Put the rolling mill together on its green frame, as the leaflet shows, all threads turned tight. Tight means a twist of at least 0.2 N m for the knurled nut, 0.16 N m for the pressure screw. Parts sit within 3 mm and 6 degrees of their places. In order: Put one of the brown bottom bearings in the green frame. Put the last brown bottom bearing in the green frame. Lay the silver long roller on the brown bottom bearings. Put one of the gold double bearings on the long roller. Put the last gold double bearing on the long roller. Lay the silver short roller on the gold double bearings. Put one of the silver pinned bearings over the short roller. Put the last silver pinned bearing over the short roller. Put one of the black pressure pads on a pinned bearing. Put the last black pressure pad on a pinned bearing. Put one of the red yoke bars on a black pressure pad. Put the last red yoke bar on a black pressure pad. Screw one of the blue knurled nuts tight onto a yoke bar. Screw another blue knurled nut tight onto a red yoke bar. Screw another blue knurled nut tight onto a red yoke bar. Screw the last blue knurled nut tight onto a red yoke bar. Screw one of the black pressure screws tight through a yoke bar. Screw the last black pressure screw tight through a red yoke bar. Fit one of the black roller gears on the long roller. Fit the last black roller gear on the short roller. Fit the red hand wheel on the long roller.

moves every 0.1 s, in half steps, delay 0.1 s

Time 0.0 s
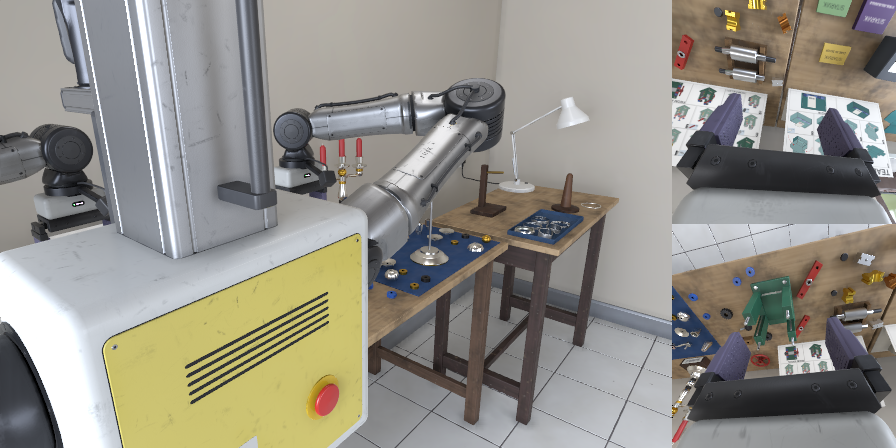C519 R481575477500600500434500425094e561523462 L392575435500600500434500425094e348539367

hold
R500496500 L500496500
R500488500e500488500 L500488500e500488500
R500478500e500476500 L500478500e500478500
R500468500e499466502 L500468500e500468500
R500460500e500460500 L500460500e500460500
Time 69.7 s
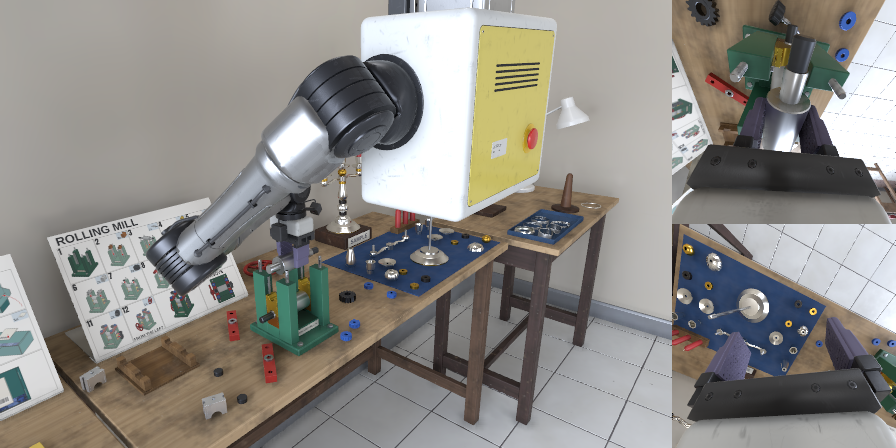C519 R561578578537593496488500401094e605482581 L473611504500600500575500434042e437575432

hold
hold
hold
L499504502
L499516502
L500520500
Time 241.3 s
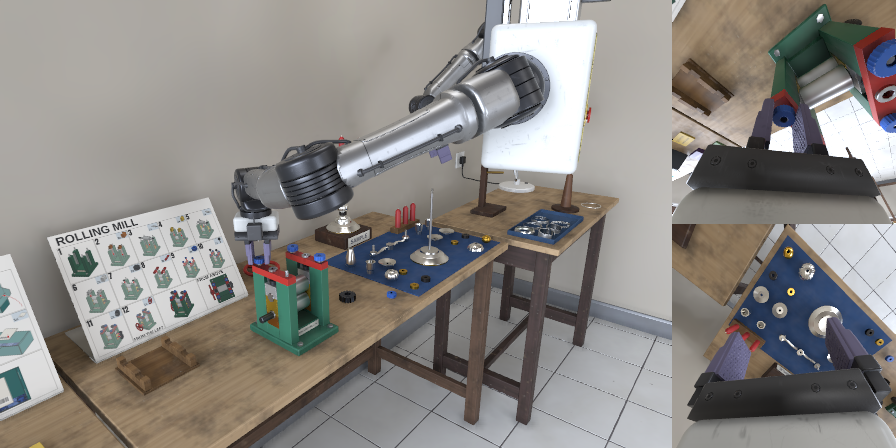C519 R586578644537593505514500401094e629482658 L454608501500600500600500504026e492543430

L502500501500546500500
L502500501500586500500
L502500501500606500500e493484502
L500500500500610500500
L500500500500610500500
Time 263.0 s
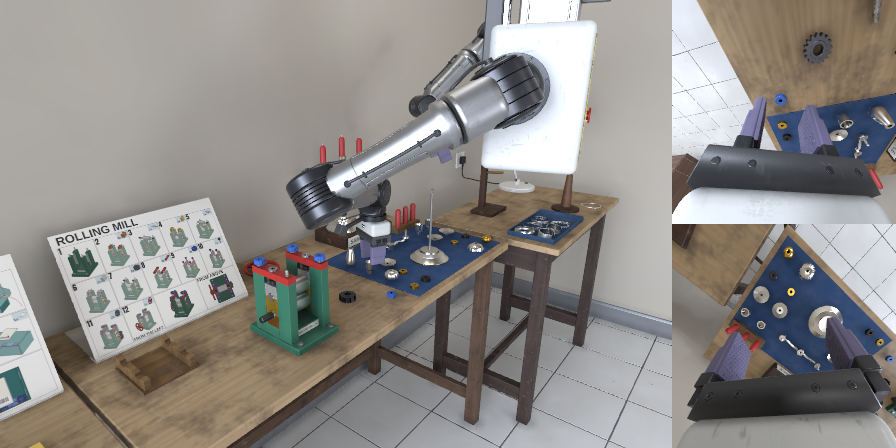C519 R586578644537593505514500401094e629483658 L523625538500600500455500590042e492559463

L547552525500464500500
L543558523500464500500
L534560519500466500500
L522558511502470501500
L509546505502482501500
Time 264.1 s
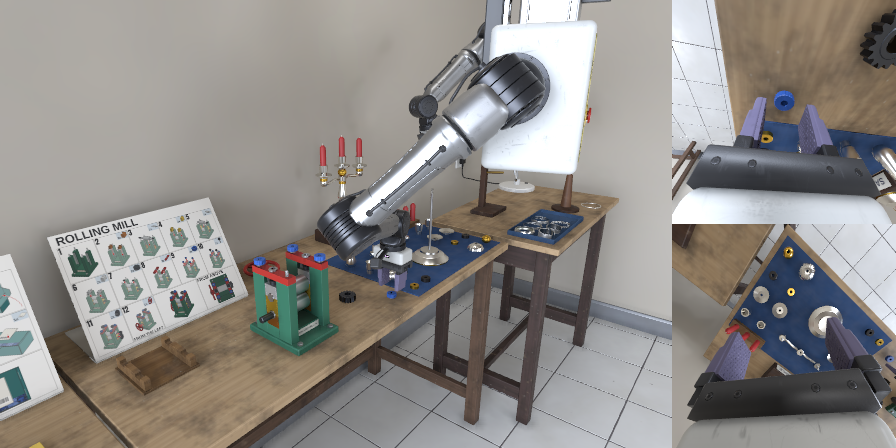C519 R586578644537593505514500401094e629483658 L535646544500600500425500566042e506578471

L500516500
L502530501
L502534501
L502530501
L500518500
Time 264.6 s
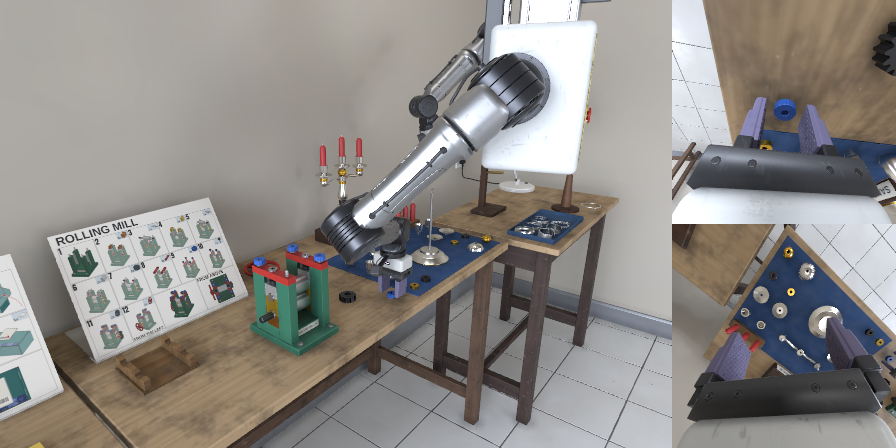C519 R586578644537593505514500401094e629483658 L535652544500600500425500566042e507579472

hold
hold
L498500499500500500460
L500500500500500500460
L500500500500500500460
L500500500500500500463
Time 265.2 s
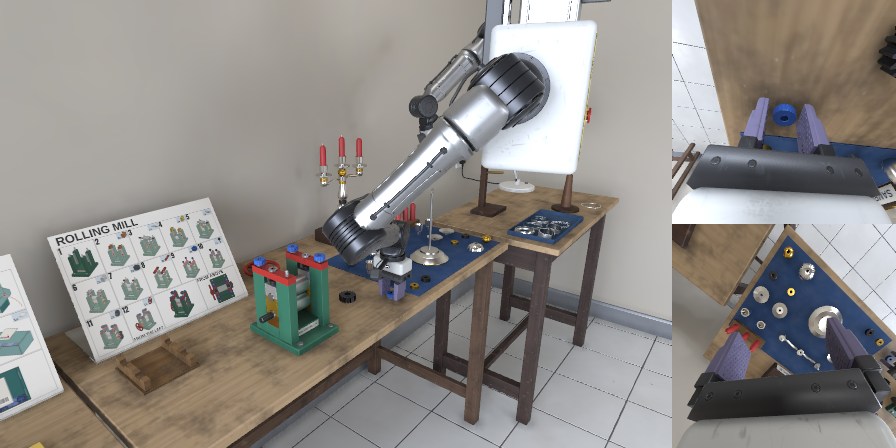C519 R586578644537593505514500401094e629483658 L535654544500600500425500566032e508580472

hold
hold
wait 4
L500464500500492500500
L499428498500482500500e478478491
L486410490500474500500
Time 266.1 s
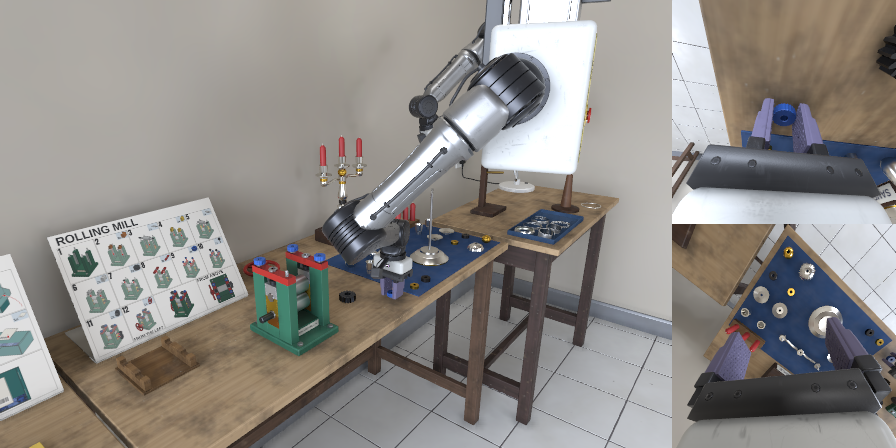C519 R586578644537593505514500401094e629483658 L536651544500600500424500564026e508580471

L475408480498470499500
L462412466498466499500
L451420456500466500500
L442428449500466500500
L439432446500466500500
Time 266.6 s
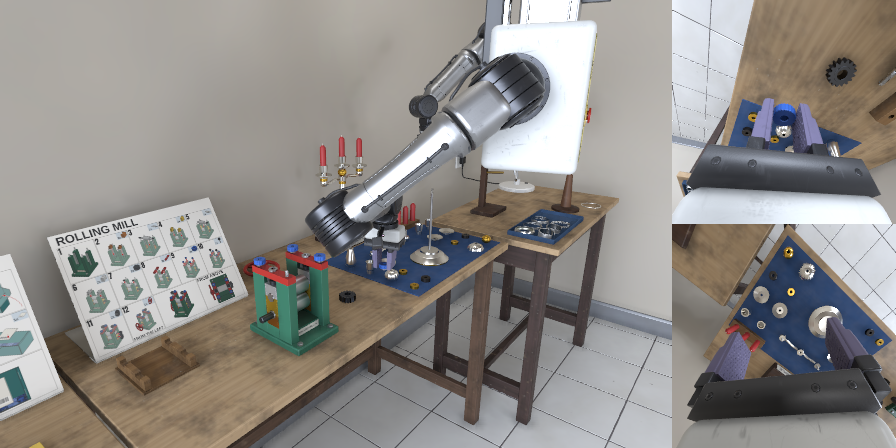C519 R586578644537593505514500401094e629483658 L529629538500600500410500543026e500571461

L438436444500466500500
L436440443500466500500
L434444440498466499500
L434448440498466499500
L431452439500466500500e496448430
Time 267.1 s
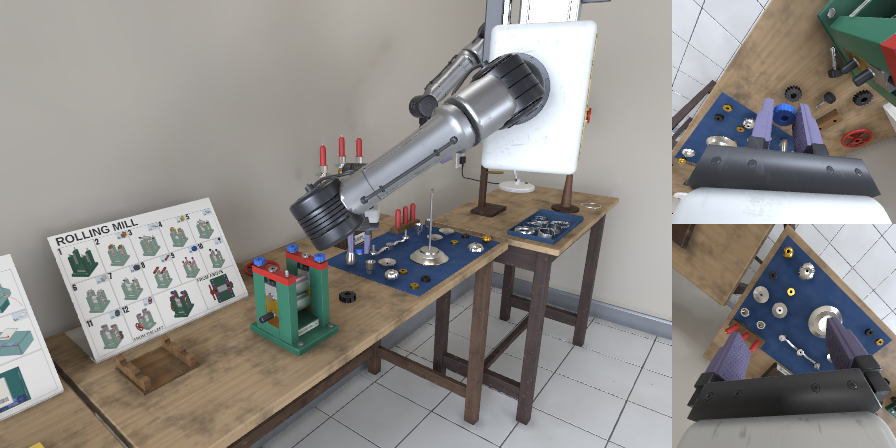C519 R586578644537593505514500401094e629483658 L511610521500600500400500509026e496560441

L429454437500466500500
L430456435500466500500
L430460435500468500500
L428466434500468500500
L424472433500466500500
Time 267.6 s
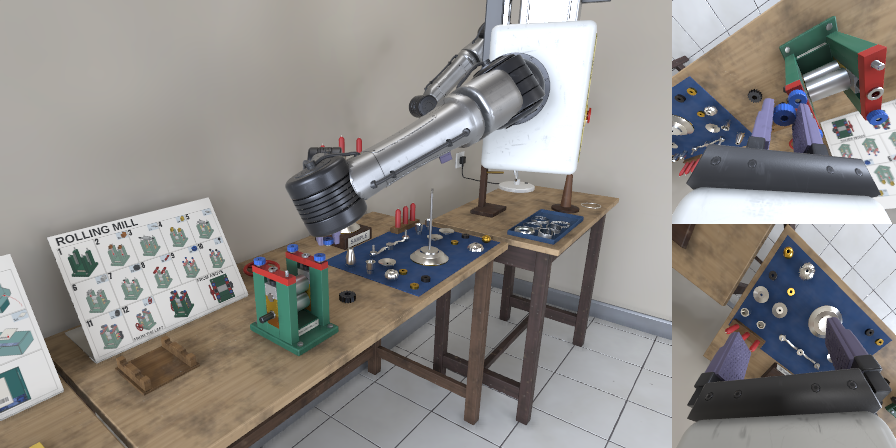C519 R586578644537593505514500401094e629483658 L492597504500600500403500477026e497547422

L424484433500466500500
L427500436499468502500
L448524451499474502500
L471542472500480500500
L488544490500488500500
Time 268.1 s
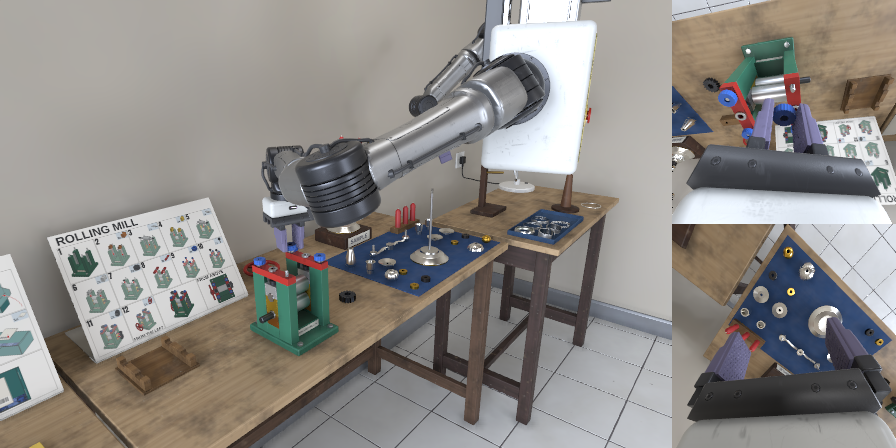C519 R586578643537593505514500401094e629483658 L473595487500600500414500449026e502540411

L498532499
L500516500
L500506500
hold
hold
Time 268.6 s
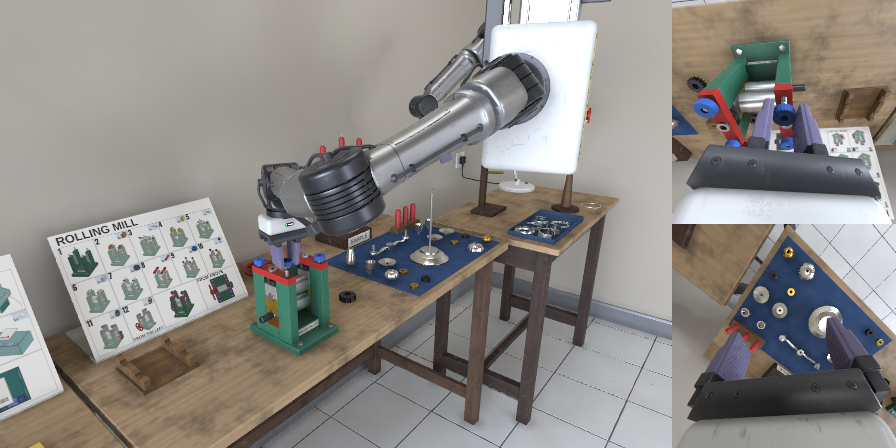C519 R586578643537593505514500401094e629483658 L471603486500600500417500445026e502543411

hold
L500508500
L500518500
L500520500
L500516500
L500510500
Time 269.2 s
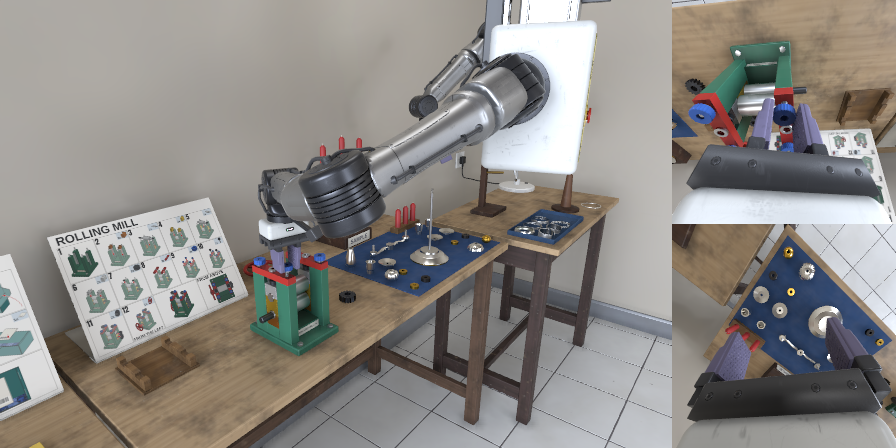C519 R586578644537593505514500401094e629483658 L471606486500600500417500445026e503544412

hold
hold
L500502500498544499500
L500502500498590499500e493486502
L500502500500606500500
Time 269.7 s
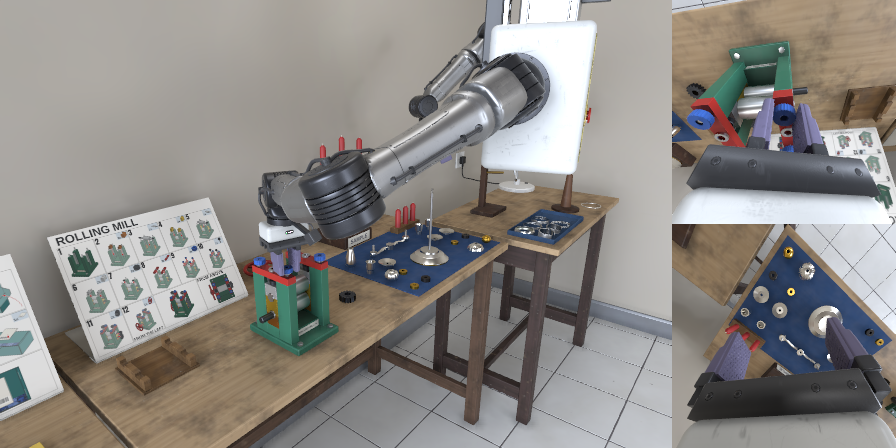C519 R586578643537593505514500401094e629483658 L471607486500600500410500456026e502544412

L500502500500606500500
L500502500500606500500
L500502500500606500500
L498502499500606500500
L498502499500604500500
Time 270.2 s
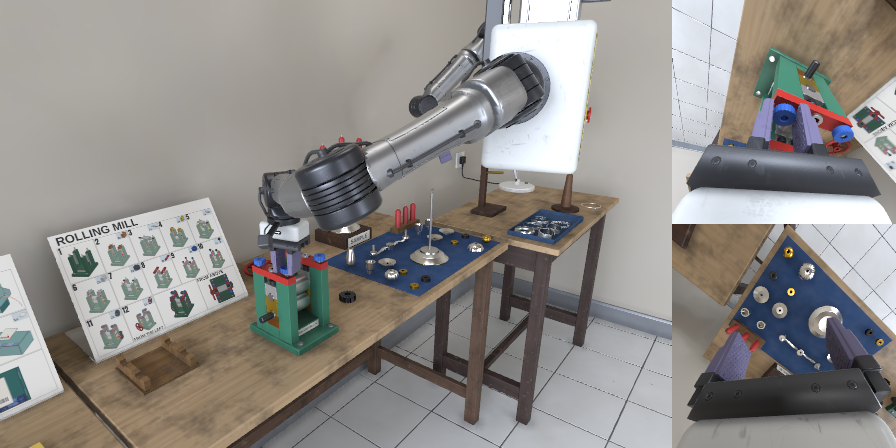C519 R586578643537593505514500401094e629482658 L471607486500600500415500552026e501541412

L498502499500606500500
L498502499500606500500e493486502
L498502499500606500500
L498502499500604500500
L498502501500606500500
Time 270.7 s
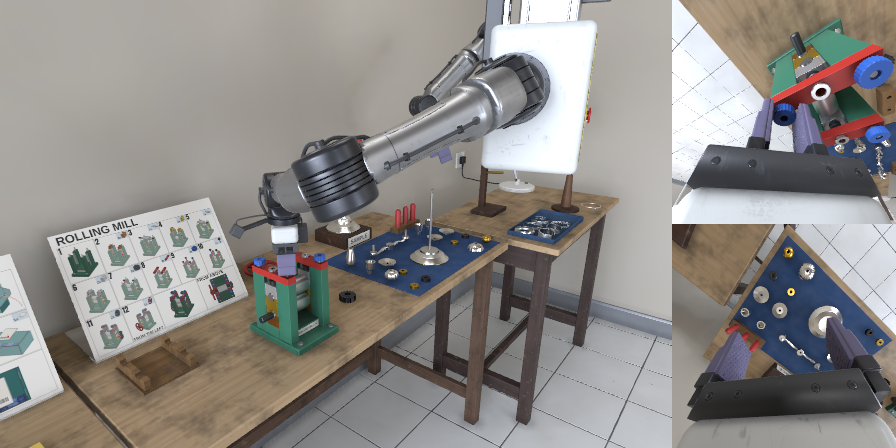C519 R586578643537593505514500401094e629483658 L472607486500600500488500599026e500538412

L498502501500606500500
L498502501500606500500
L498502501500598500500
L499502502500562500500
hold
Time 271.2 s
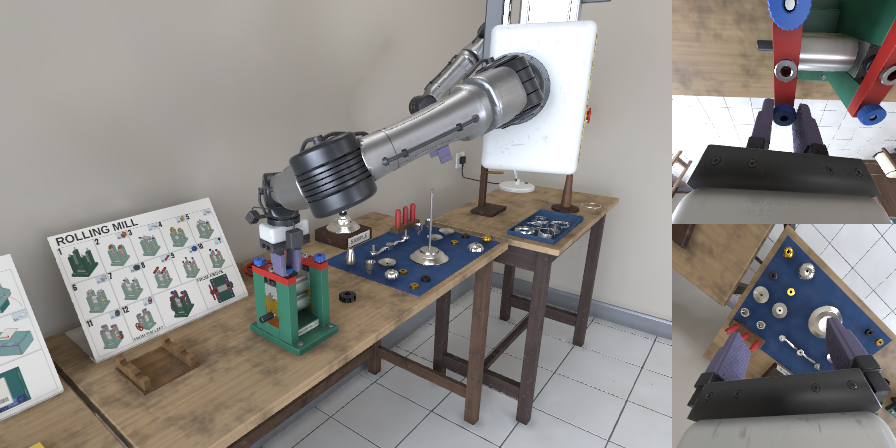C519 R586578643537593505514500401094e629483658 L472607485500600500582500558026e499537413

L499502502500504500500
hold
hold
L499502502500498500510
L499502502500498500508
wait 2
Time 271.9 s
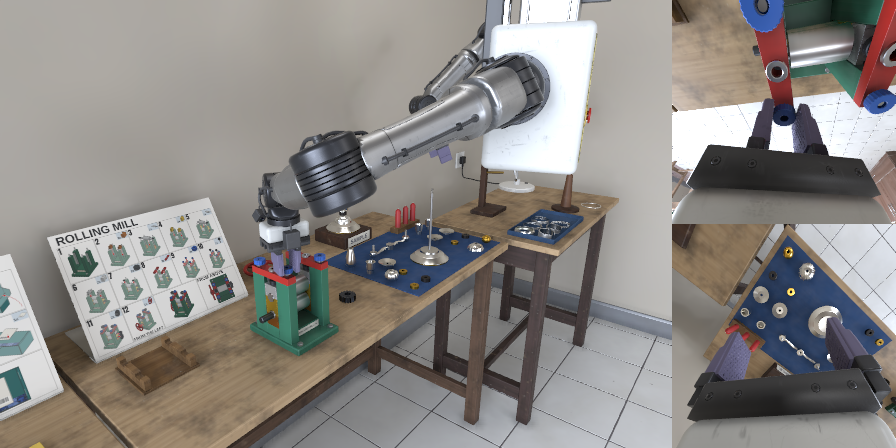C519 R586578643537593505514500401094e629483658 L471607485500600500587500549026e499537413

hold
hold
L500500500500492500500
L500500500500454500500
L500500500500414500500e500500500
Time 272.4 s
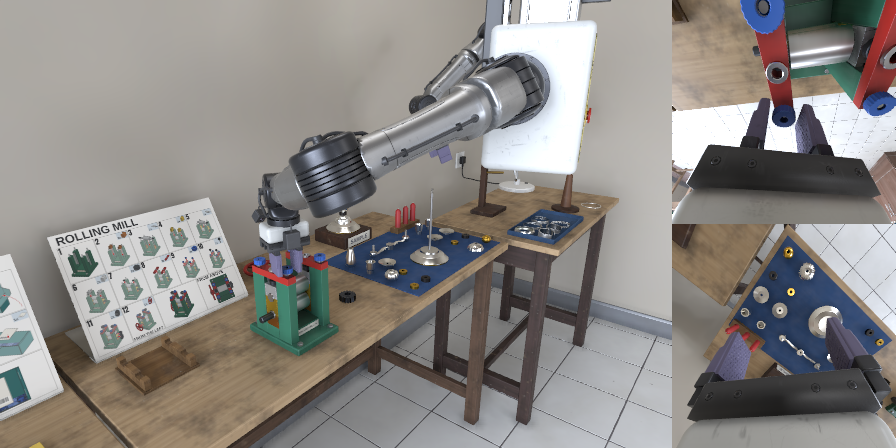C519 R586578643537593505514500401094e629483658 L471607486500600500586500551034e499537413

L500500500500396500500
L498498499499392502500
L500500500500392500500
L502500501500390500500
L500500500500392500500
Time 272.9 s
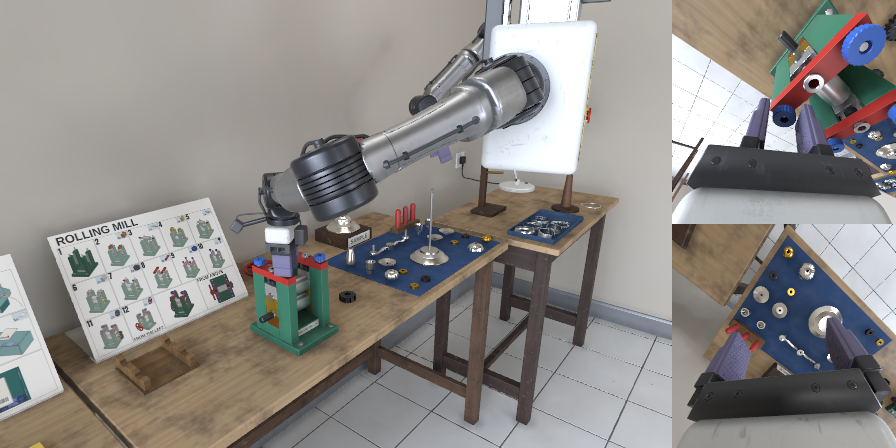C519 R586578644537593505514500401094e629483658 L471607485500600500510500600034e500539412

L500500500500392500500
L500500500500392500500
L500500500500392500500e502504501
L500500500500392500500
L499500502499392502500
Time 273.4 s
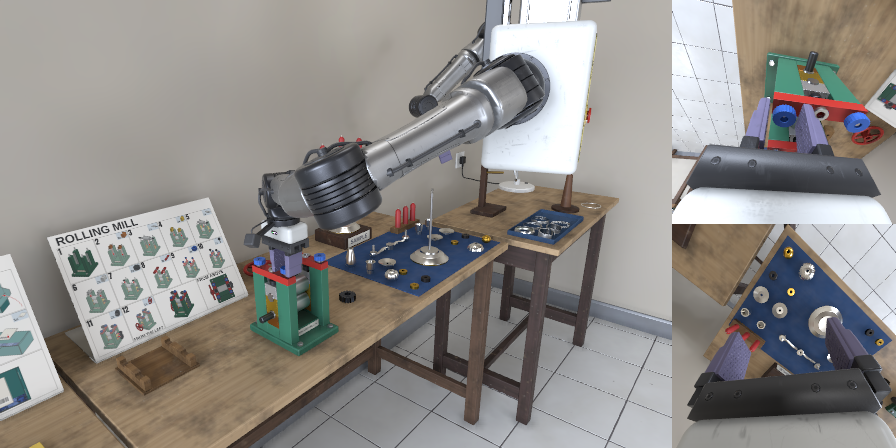C519 R586578643537593505514500401094e629482658 L471607485500600500420500560034e501541412

L500502500500392500500
L500500500500392500500
L501500498500392500500
L500500500500392500500e502506501
L500500500500392500500
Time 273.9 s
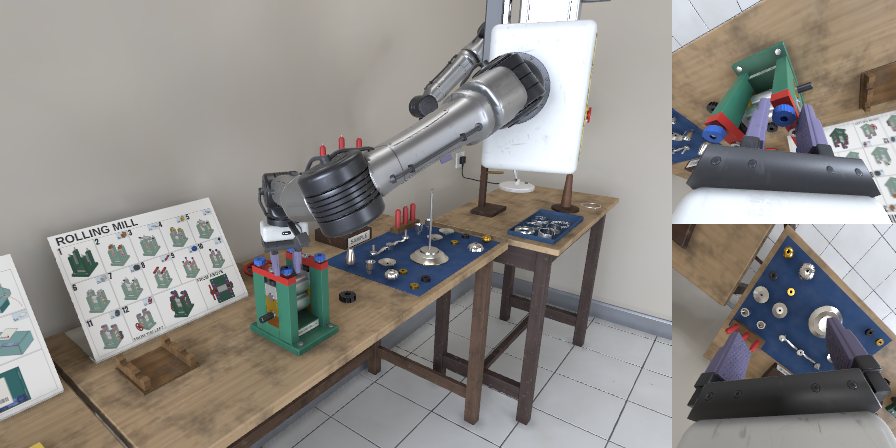C519 R586578644537593505514500401094e629482658 L471607486500600500407500462034e503544412

L500500500500392500500
L500500500500392500500
L500500500500392500500
L500500500500392500500e502504499
L500500500500392500500
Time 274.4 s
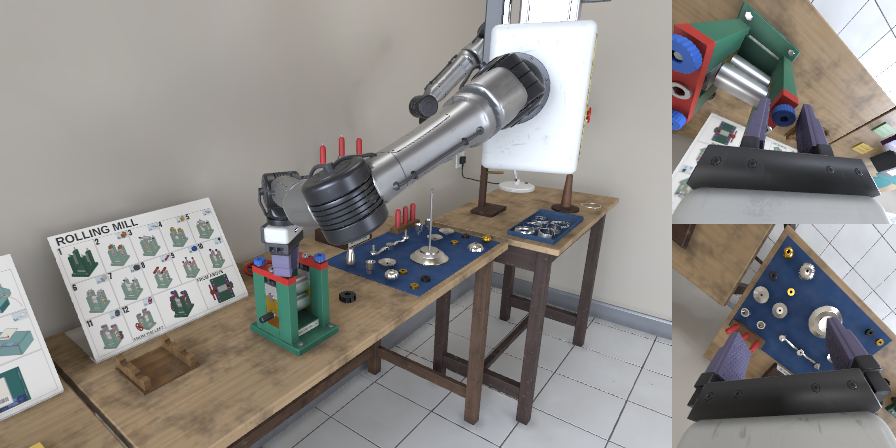C519 R586578644537593505514500401094e629482658 L471607485500600500485500401034e504547412

L499500502500392500500
L501500502500392500500
L500500500500392500500
L499500498499390502500
L501500498499392502500
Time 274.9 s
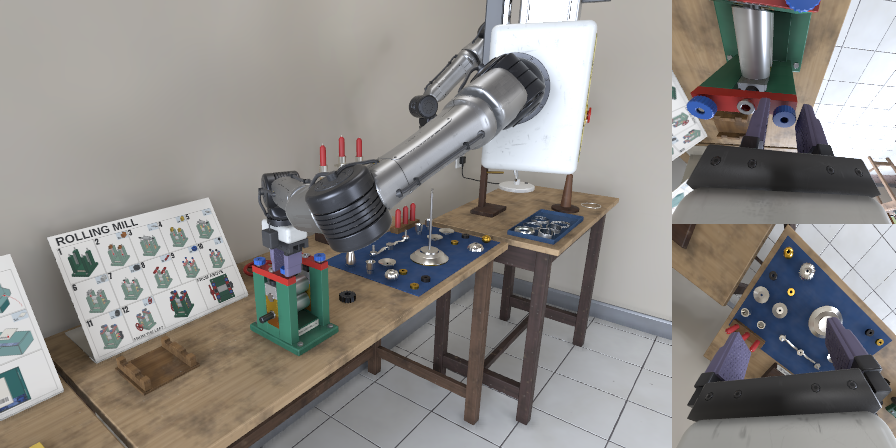C519 R586578644537593505514500401094e629482658 L471607486501600500577500436034e505550412

L502500501500400500500e504508499
L499500502500438500500
L498500499500478500500
hold
L500500500500500500466
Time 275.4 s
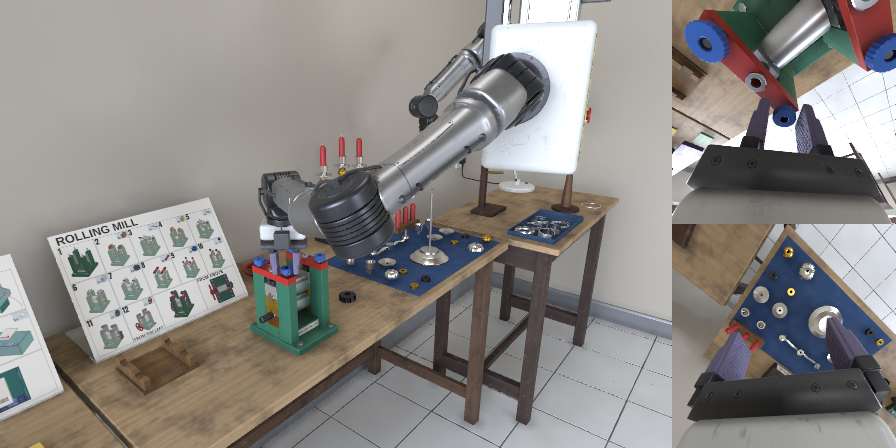C519 R586578644537593505514500401094e629483658 L471607486500600500600500500034e506552412

hold
hold
hold
hold
L500500500
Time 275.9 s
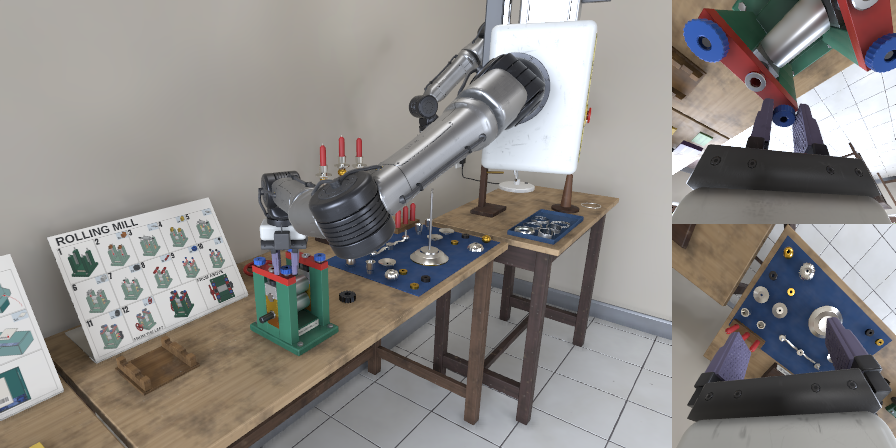C519 R586578644537593505514500401094e629483658 L471607486500600500600500500027e506552412

L500500500500508500500
L500500500500546500500
L500500500500588500500
L500502500500606500500
L500502500500608500500
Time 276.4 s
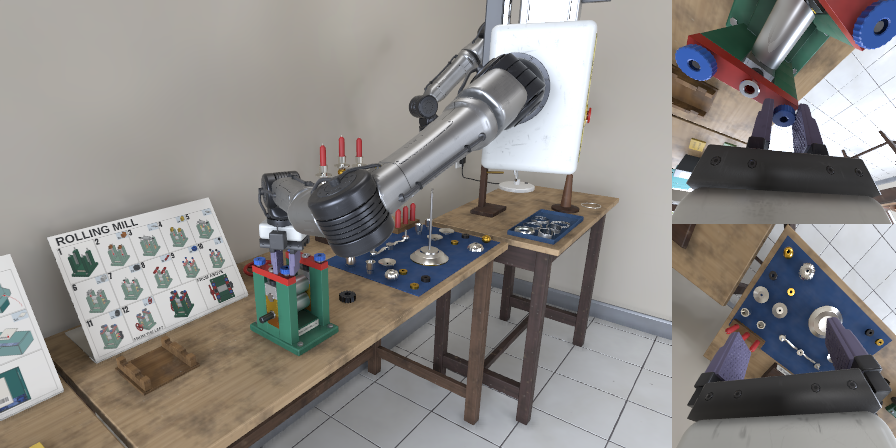C519 R586578643537593505514500401094e629483658 L471607486500600500594500466026e506551412

L500500500500608500500
L500500500500608500500e492482498
L500500500500608500500
L500500500500610500500
L500500500500610500500
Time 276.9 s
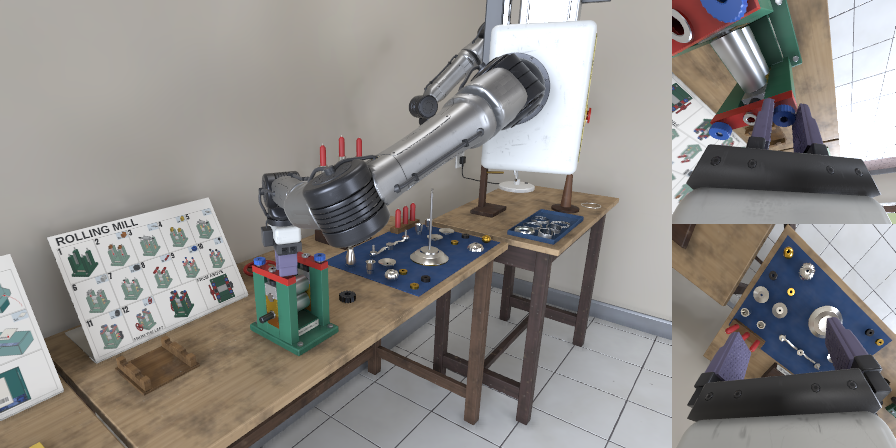C519 R586578644537593505514500401094e629483658 L471607486500600500520500402026e504547412

L500500500500608500500
L500500500500610500500
L500500500500610500500
L500502500498608499500e493486502
L500502500498610499500
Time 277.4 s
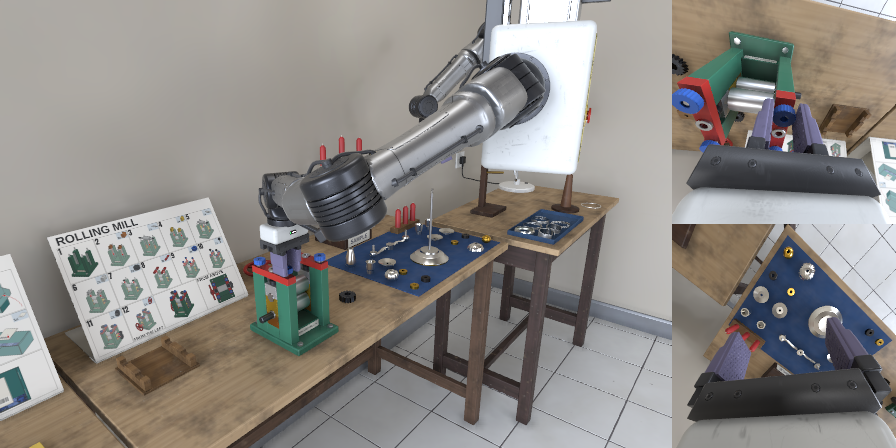C519 R586578643537593505514500401094e629483658 L471607486500600500433500426026e503545412

L500502500500610500500
L500502500500608500500
L500500500500608500500
L500500500500610500500
L500500500500610500500
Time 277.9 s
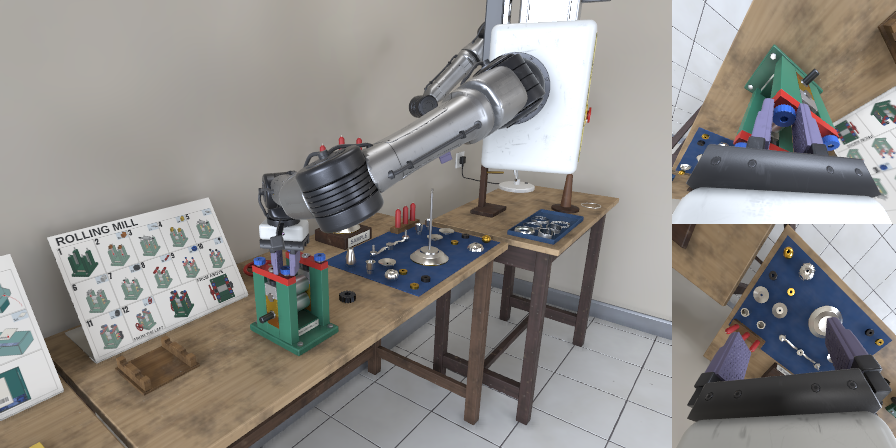C519 R586578644537593505514500401094e629482658 L471607485500600500405500530026e502542412

L500500500500608500500e493486502
L500500500500608500500
L500500500500610500500
L500500500500608500500
L500500500500608500500
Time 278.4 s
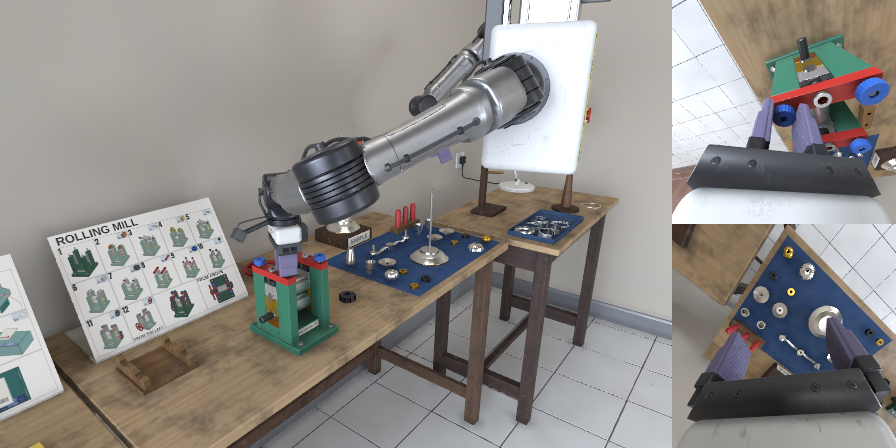C519 R586578644537593505514500401094e629483658 L471607486500600500477500597026e500539412

L500502500500610500500
L500502500500610500500
L500502500500608500500e495488503
L500502500500602500500
L500500500499564502500
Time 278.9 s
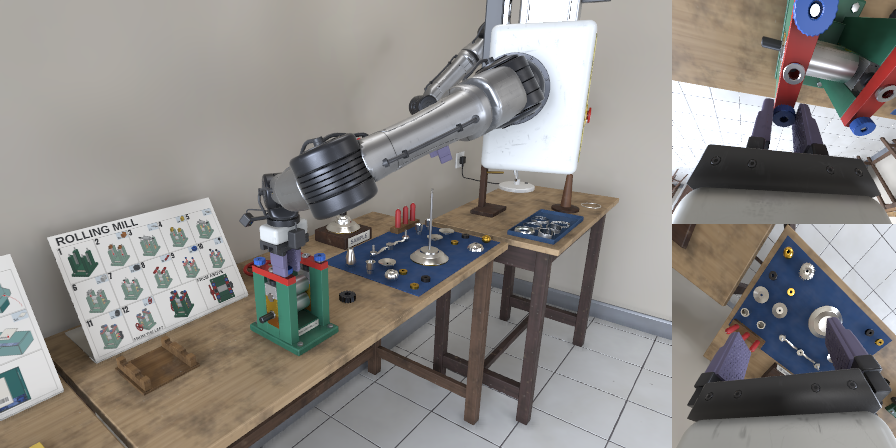C519 R586578643537593505514500401094e629482658 L471607486500600500572500570026e499537413

hold
L500500500500504500500
hold
hold
L500500500500498500510
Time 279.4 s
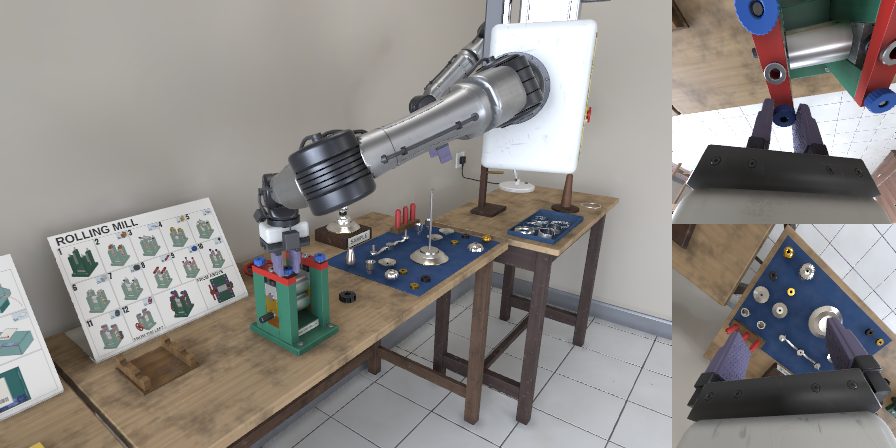C519 R586578644537593505514500401094e629482658 L471607486500600500589500546026e499536413

L500500500500498500508
hold
hold
hold
hold
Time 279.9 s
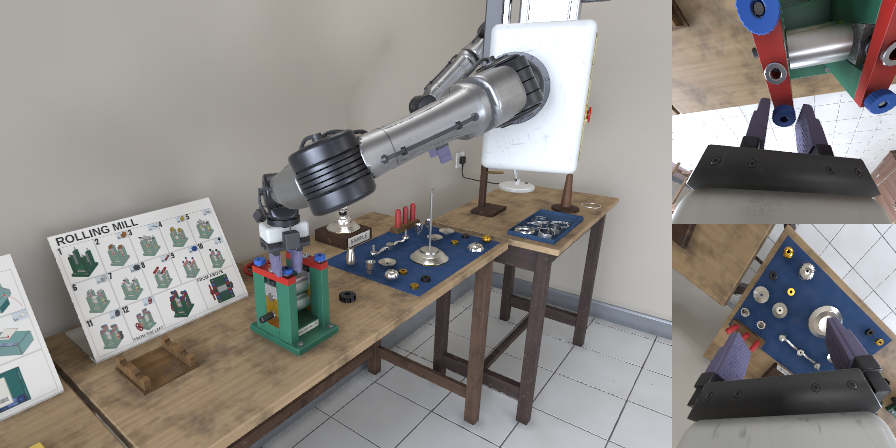C519 R586578644537593505514500401094e629482658 L471607486500600500588500547034e499536413

L500500500500494500500
L500500500500456500500
L500500500500414500500
L500500500500394500500
L500500500500392500500
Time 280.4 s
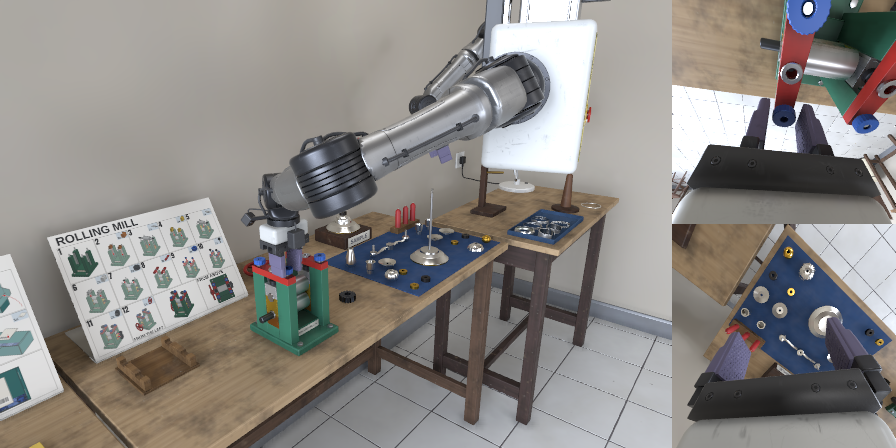C519 R586578644537593505514500401094e629482658 L471607486500600500560500580034e500537413

L500502500500392500500e500502500
L500500500500392500500
L500498500500392500500
L500500500500392500500
L500502500500392500500
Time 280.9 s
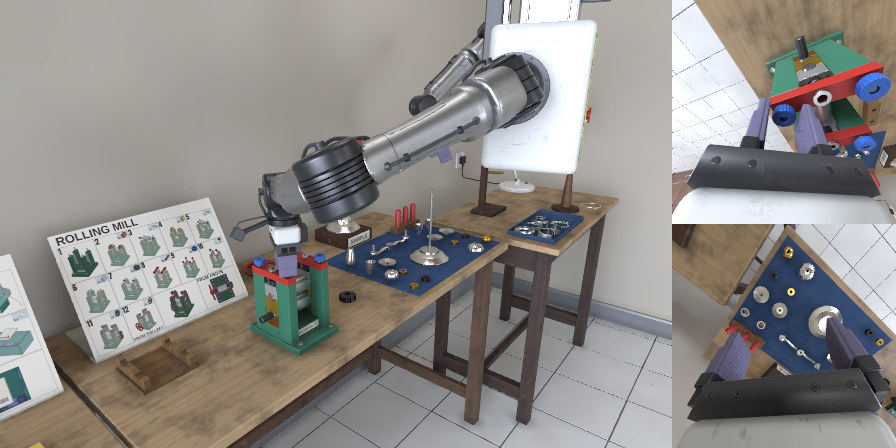C519 R586578643537593505514500401094e629482658 L471607485500600500463500593034e500539412

L500500500500390500500
L500500500500390500500
L500500500500392500500
L500500500500392500500
L500500500500392500500e502506501
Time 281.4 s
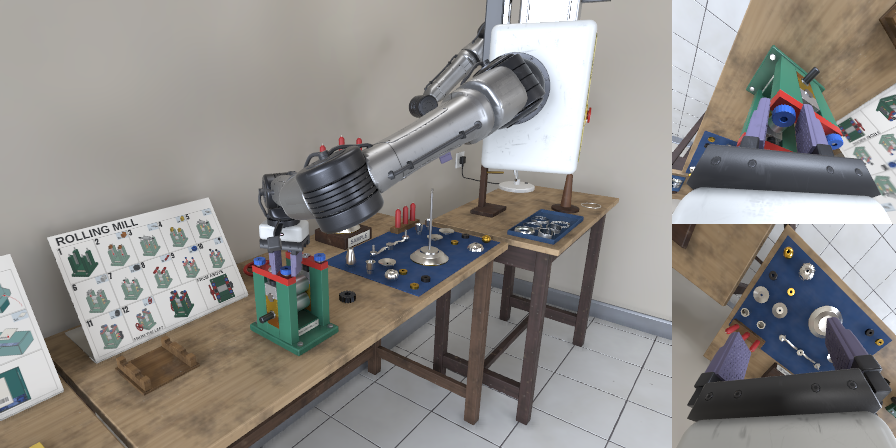C519 R586578644537593505514500401094e629482658 L471607486500600500401500516034e502542412

L500500500500392500500
L500500500500392500500
L500500500500392500500
L500500500500392500500
L500500500500392500500e502506501
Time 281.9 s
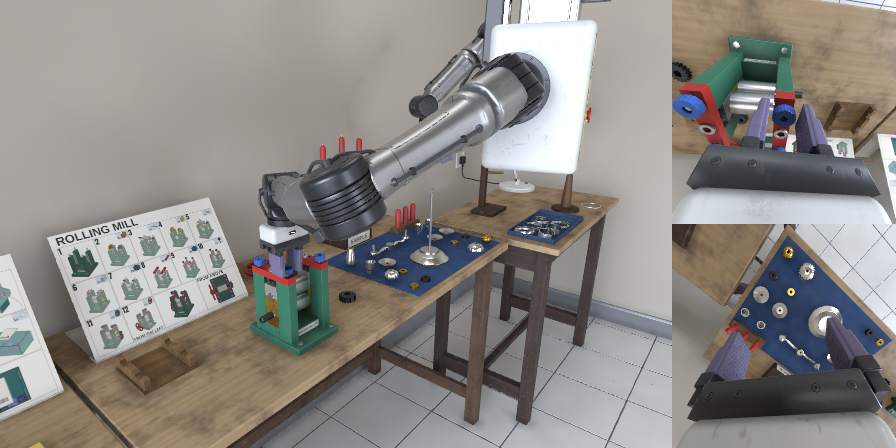C519 R586578644537593505514500401094e629482658 L471607486500600500436500423034e503545412

L500500500500392500500
L500500500500392500500
L500500500500392500500
L500500500500392500500
L500500500502392501500
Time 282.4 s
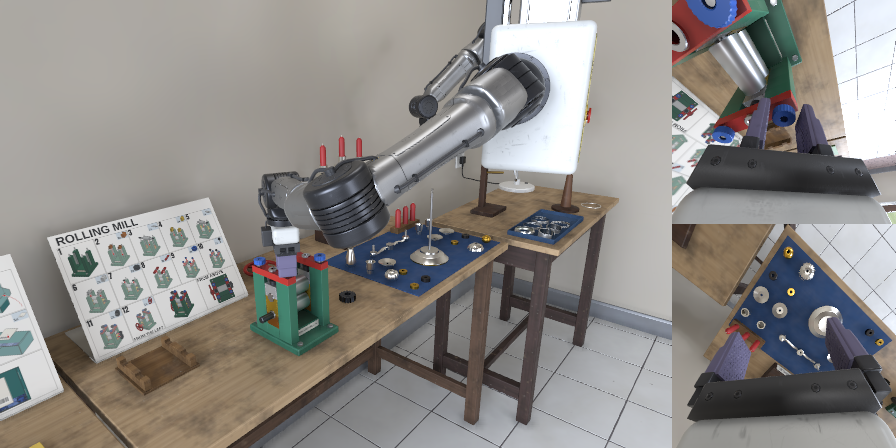C519 R586578644537593505514500401094e629483658 L471607485500600500532499405034e504548412

L500500500502390501500e504508499
L500502500500392500500
L500500500500392500500
L502500501500398500500
L500500500500438500500
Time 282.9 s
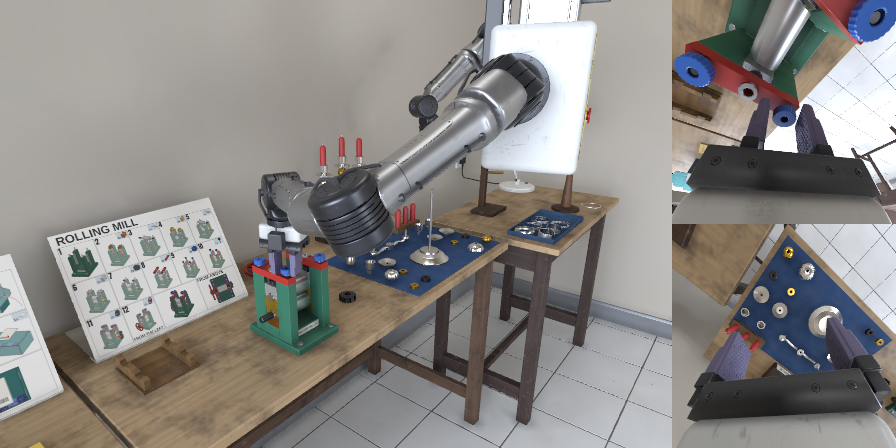C519 R586578644537593505514500401094e629483658 L471608486500600500598500478034e506551412

L500500500500478500500
hold
L500500500500502500466
hold
hold
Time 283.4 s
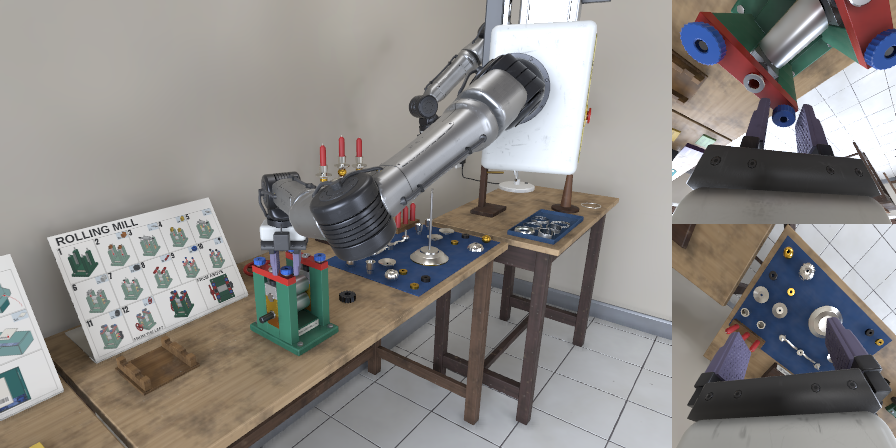C519 R586578644537593505514500401094e629483658 L471608486500600500600500496034e506552412

hold
hold
hold
L500500500500506500500
L500500500500544500500
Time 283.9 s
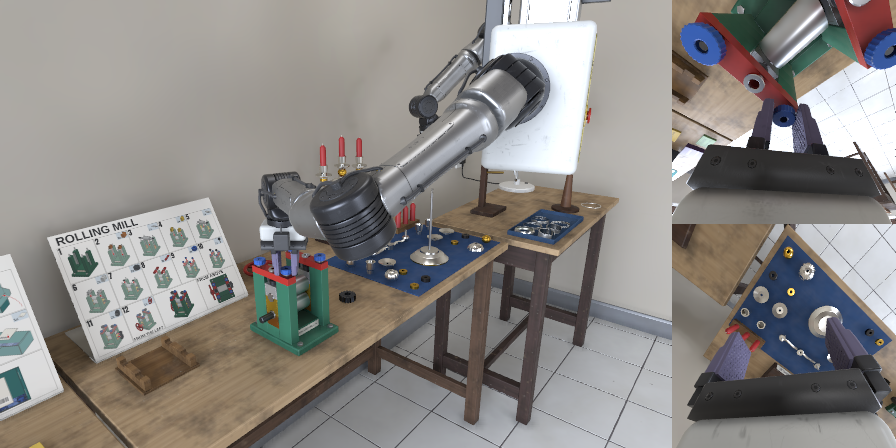C519 R586578644537593505514500401094e629483658 L471608486500600500600500496026e506552412

L500500500500586500500e492484500
L500500500500606500500
L500500500500608500500
L500500500500608500500
L500500500500608500500
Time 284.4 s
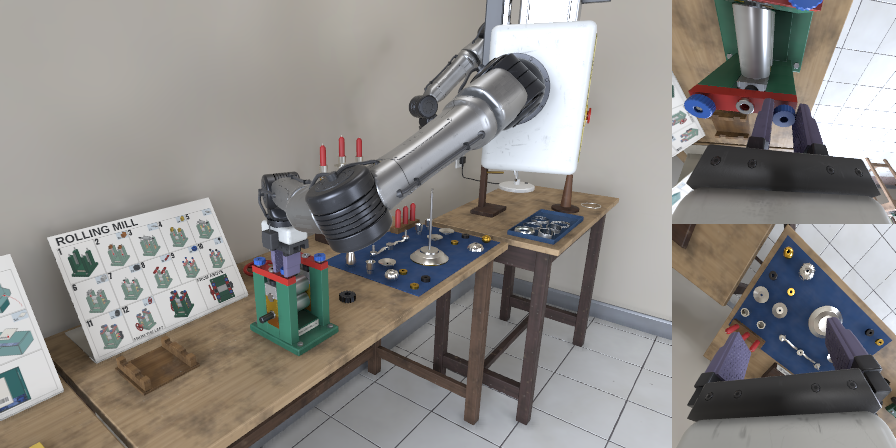C519 R586578644537593505514500401094e629483658 L471608486500600500564500423026e505549412

L500500500500610500500
L500500500500610500500e494484498
L500500500500608500500
L500500500500608500500
L500500500500608500500
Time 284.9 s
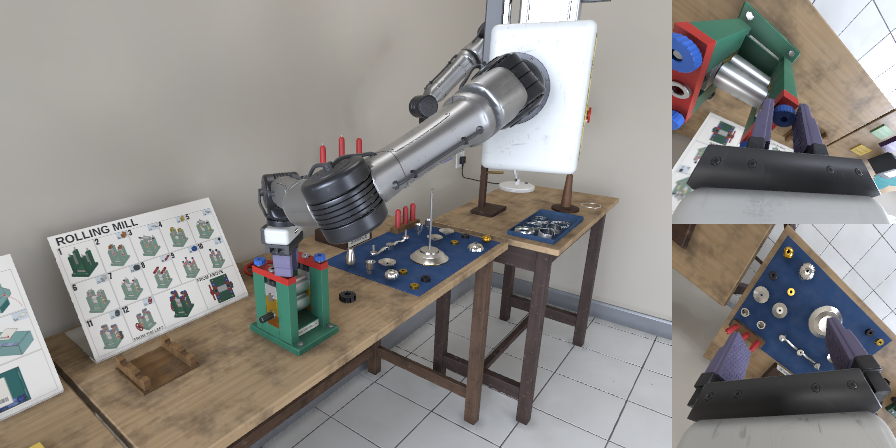C519 R586578644537593505514500401094e629482658 L471608486500600500466500406026e503546412

L500500500500608500500
L500500500500608500500e494486500
L500500500500610500500
L500500500500608500500
L500500500500608500500
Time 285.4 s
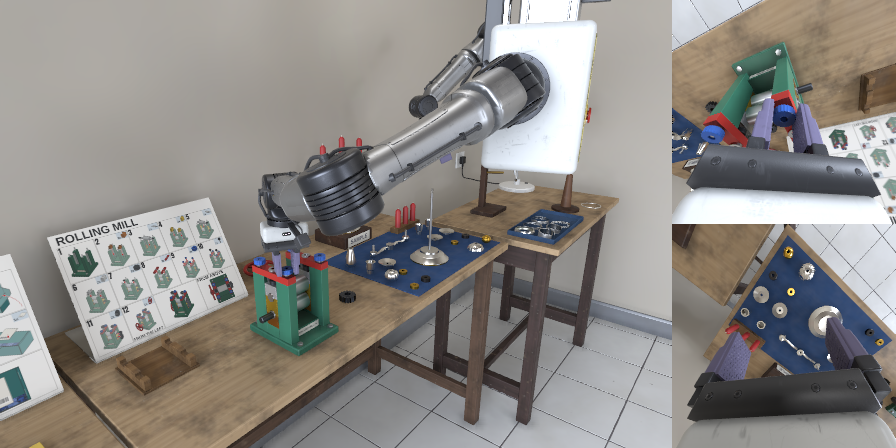C519 R586578644537593505514500401094e629483658 L471608486500600500402500481026e502543412

L500500500500608500500
L500500500500608500500
L500500500500608500500e494484500
L500500500500610500500
L500500500500610500500
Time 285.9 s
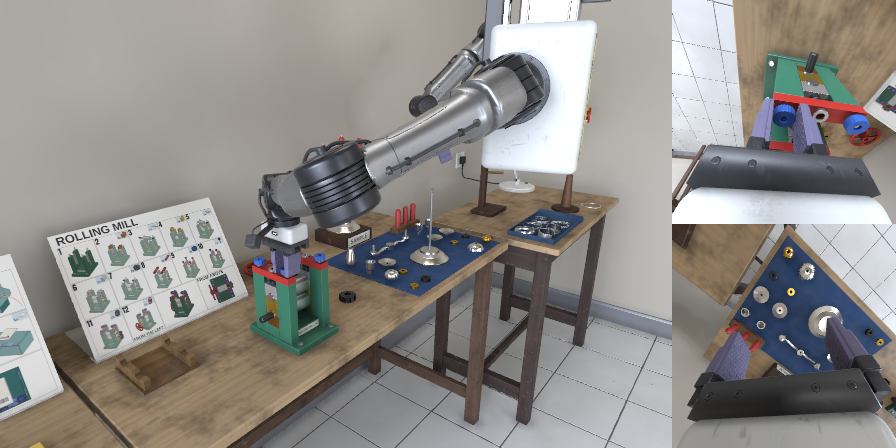C519 R586578644537593505514500401094e629483658 L471608486500600500433500574026e501541412

L500500500500608500500
L500500500500608500500
L500500500500608500500
L500500500500610500500
L500500500500610500500
